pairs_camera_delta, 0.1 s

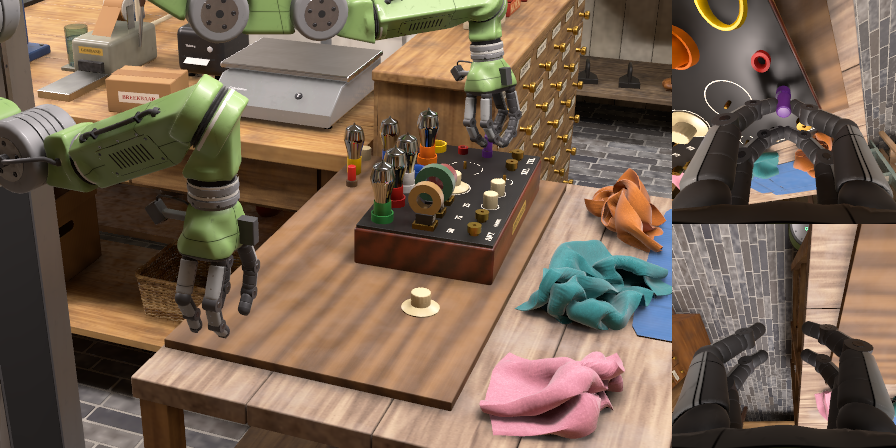R -141 108 1297, 0 90 43, 37 -40 84, 40, tips 18 -28 146, 18 28 146, -18 28 146, -18 -28 146. L 292 -154 1956, 13 95 27, 78 -27 56, 8, tips 18 11 145, 18 -13 145, -18 -4 145, -18 5 145. Base. Camera 821, 0 -90 -43

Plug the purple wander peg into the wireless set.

R: position x=-1 y=+0 z=-1 grip=+1 thumb thumb_x=+0 thumb_y=+0 thumb_z=+0 index index_x=+0 index_y=+0 index_z=+0 middle middle_x=+0 middle_y=+0 middle_z=+0 ring ring_x=+0 ring_y=+0 ring_z=+0 | L: position x=-2 y=+14 z=+6 rotation rx=+0.0 ry=+0.0 rz=+0.1 grip=-8 thumb thumb_x=+1 thumb_y=-36 thumb_z=-25 index index_x=+1 index_y=+50 index_z=-42 middle middle_x=+0 middle_y=+45 middle_z=-43 ring ring_x=+0 ring_y=-45 ring_z=-42 | base forward=+0 left=+0 turn_left=+0.0
